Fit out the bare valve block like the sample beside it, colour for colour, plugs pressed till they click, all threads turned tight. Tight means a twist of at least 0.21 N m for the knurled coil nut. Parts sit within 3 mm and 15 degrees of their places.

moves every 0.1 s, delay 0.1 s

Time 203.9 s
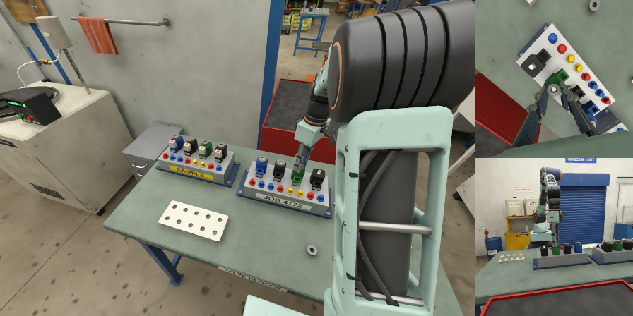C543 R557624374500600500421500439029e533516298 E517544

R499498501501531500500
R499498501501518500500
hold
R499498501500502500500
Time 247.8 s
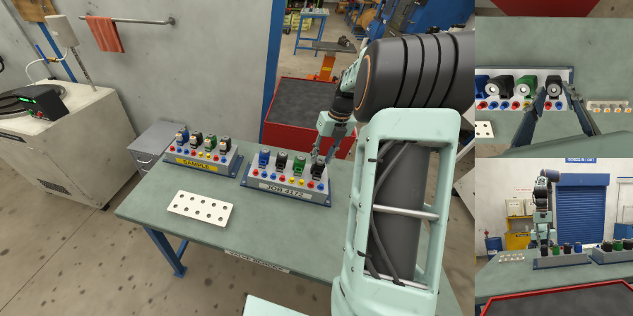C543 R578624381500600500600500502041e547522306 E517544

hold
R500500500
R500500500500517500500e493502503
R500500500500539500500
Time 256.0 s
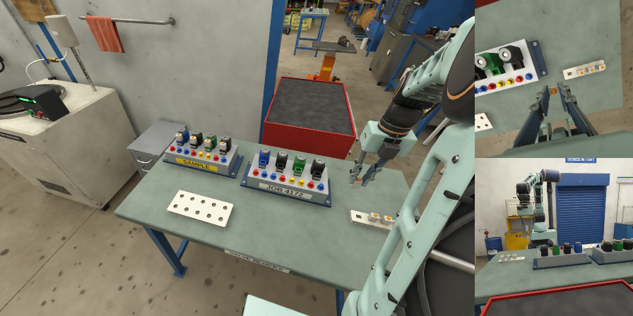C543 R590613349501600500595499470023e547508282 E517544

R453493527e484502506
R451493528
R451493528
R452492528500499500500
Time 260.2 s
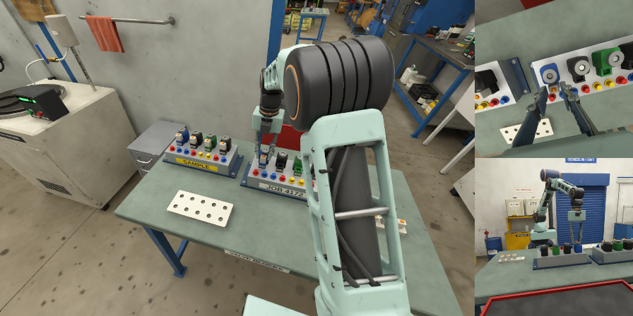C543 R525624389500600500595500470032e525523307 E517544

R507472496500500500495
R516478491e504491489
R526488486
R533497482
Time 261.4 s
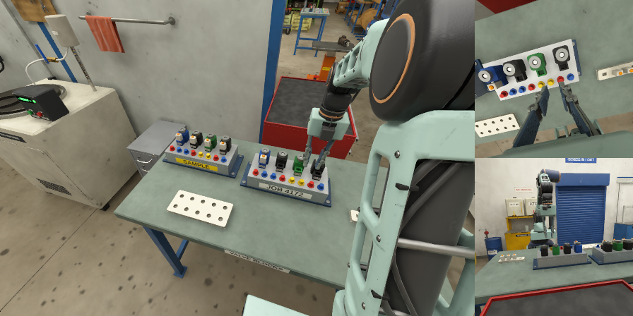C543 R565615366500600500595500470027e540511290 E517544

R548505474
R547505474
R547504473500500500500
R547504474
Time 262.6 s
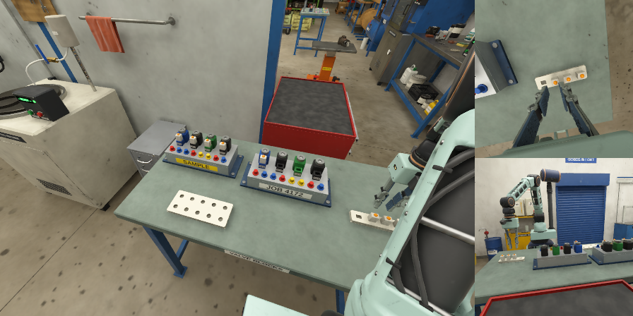C543 R617634337500600500595500470027e560515292 E517544

R500510499
hold
hold
hold
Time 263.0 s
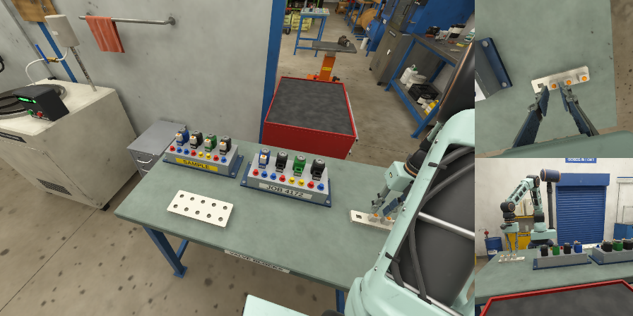C543 R617639336500600500595500470027e561517294 E517544

hold
hold
R499505500
R499510500
R500514500
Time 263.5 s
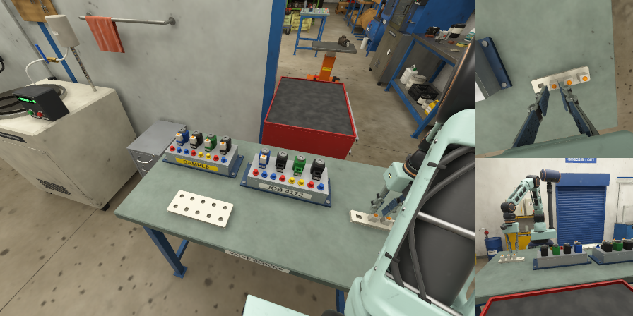C543 R617640337500600500595500470027e562517294 E517544

R500515500
R500513499
R500509500
R500505500
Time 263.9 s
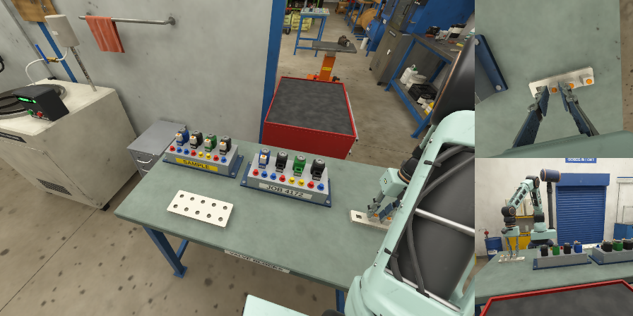C543 R617646336500600500595500470027e563519297 E517544

hold
hold
R500499500500500500486
hold
hold
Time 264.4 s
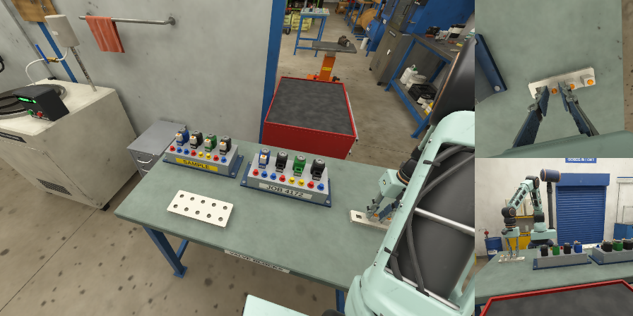C543 R617647336500600500595500470026e564520297 E517544

hold
hold
hold
R500499500
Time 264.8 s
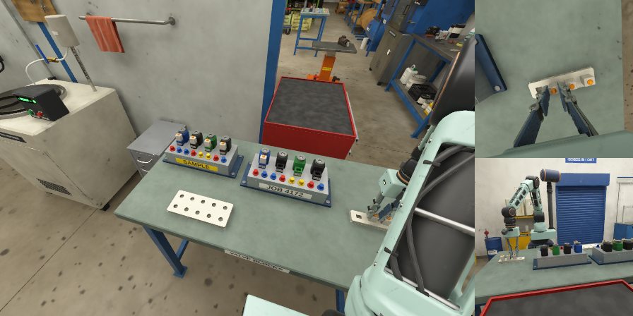C543 R617647336500600500595500470023e564520297 E517544

R500494500
R500485500
R500472500
R499460501
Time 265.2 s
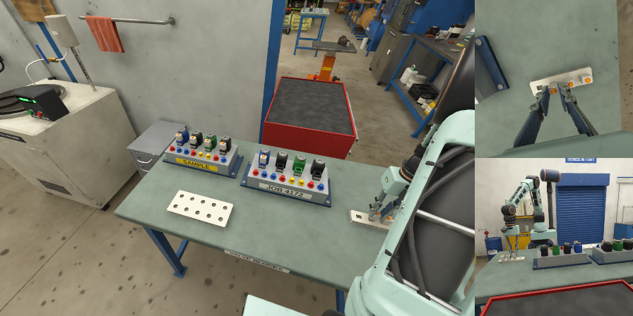C543 R617642336500600500595500470023e563518296 E517544

R495453502
R490451506
R480458512
R469469519
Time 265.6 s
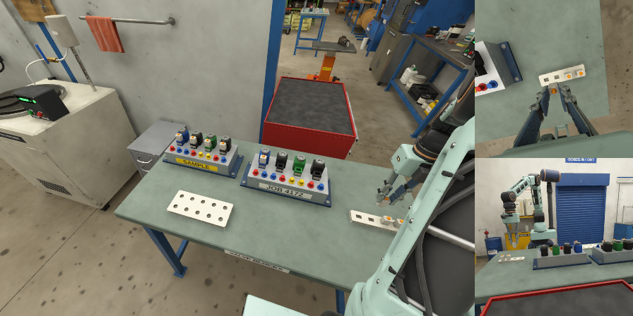C543 R614622338500600500595500470023e557512288 E517544

R461480524
R457487527
R456491528
R455491528
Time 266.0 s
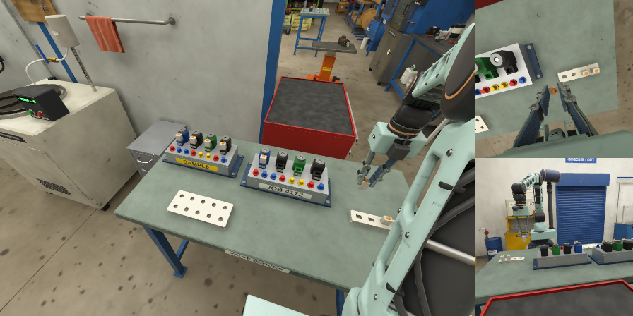C543 R597613349501600500595499470023e550509285 E517544

R455491528500499501500
R455491527
R455492528
R455491527e484505511
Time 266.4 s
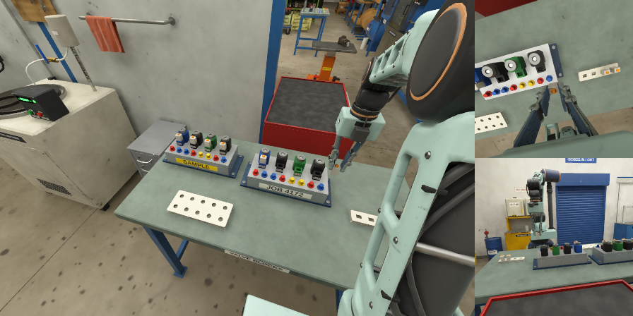C543 R577609361500600499596500471023e544510286 E517544

R455491528e484506512
R455492527
R458492526
R461493524
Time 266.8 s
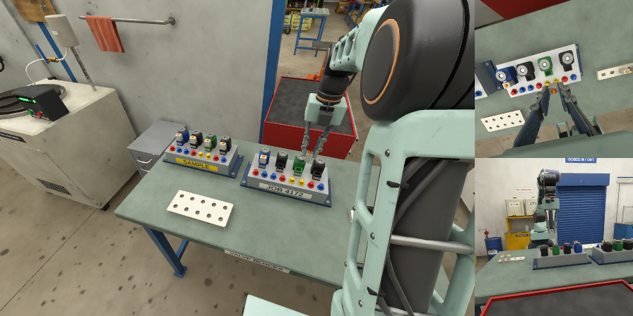C543 R558606373500600499596500471023e538512292 E517544

R465498521
R471506518
R480518513
R488528508
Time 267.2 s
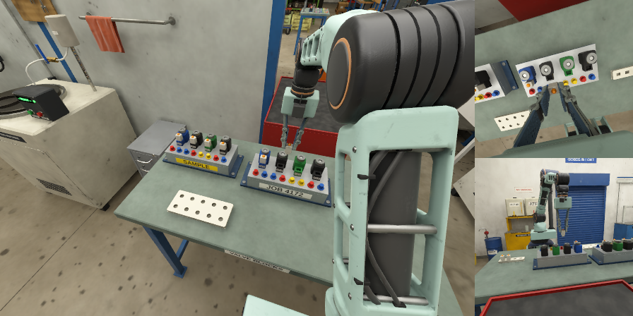C543 R544606382500600499596500471023e533516298 E517544

R495531503
R499530501
R501521500
R500513499
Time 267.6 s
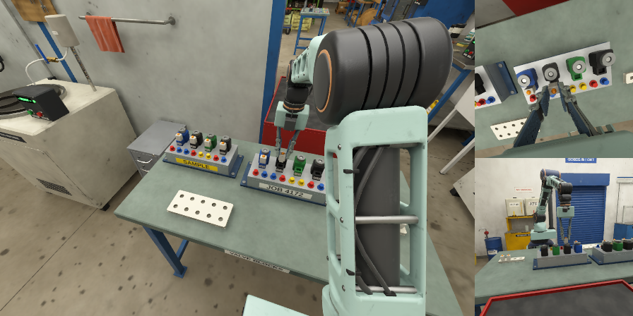C543 R542619384499600499596500471023e532519302 E517544

R500506499
hold
hold
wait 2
R500505500
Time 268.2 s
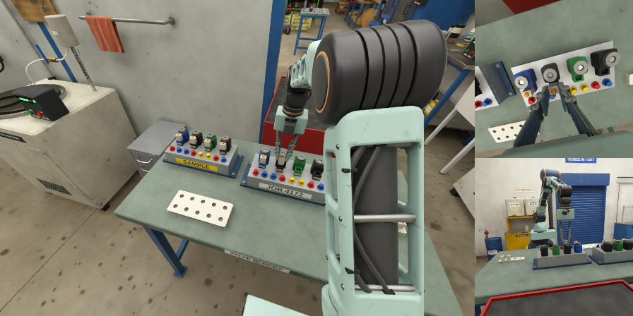C543 R542621383499600500596500471023e532520303 E517544

R500510500
R500513500
R500513499
R500517500
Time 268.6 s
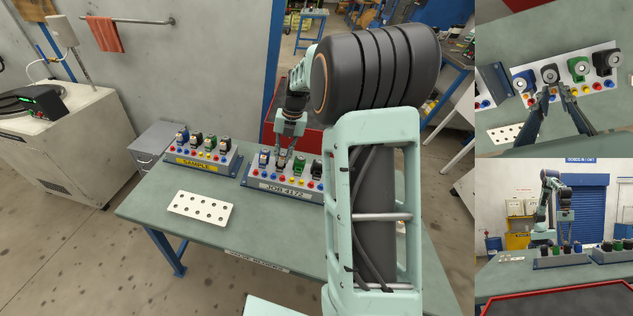C543 R542624384500600500596500471023e532520304 E517544

R500515501
R500509501
R500505501
R500502501
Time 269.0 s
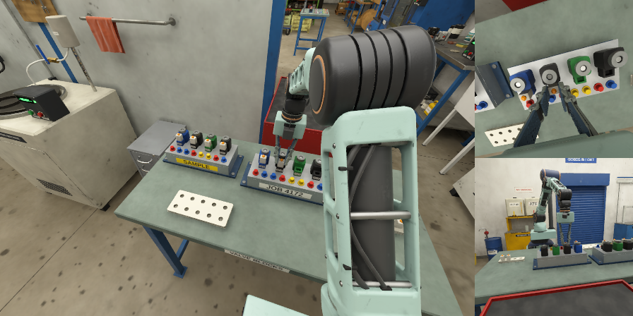C543 R542626384499600500596501471023e532521305 E517544

R500499501
R500498501
hold
hold
R500500500
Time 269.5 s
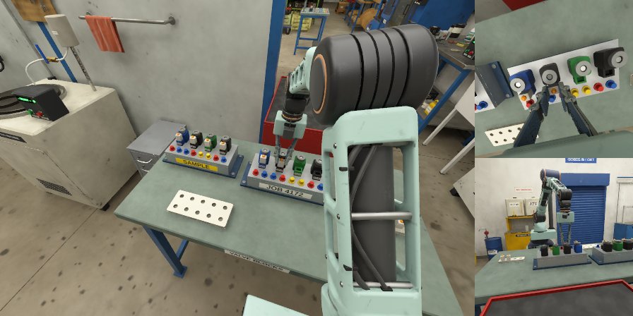C543 R542626383499600499596501471023e532521305 E517544

hold
hold
hold
R500500500500500500510
R500500500500500500509
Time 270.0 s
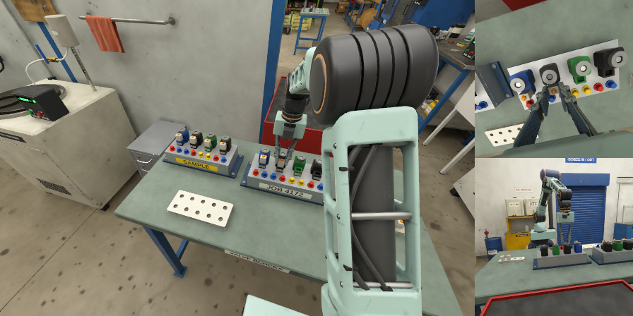C543 R542626383499600500596501471023e532521305 E517544

hold
hold
R500497500
R500490500
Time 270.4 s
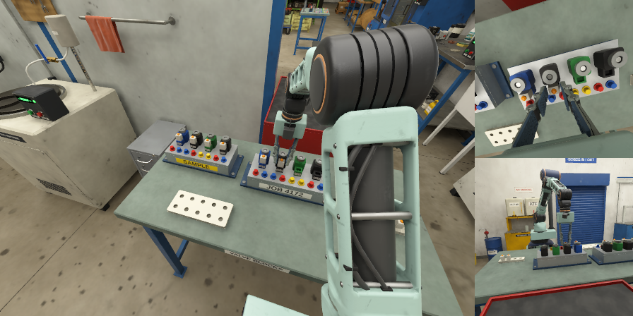C543 R542626383499600500596501471032e532521304 E517544

R501481500
R501471499
R506467497500500500495
R515473492
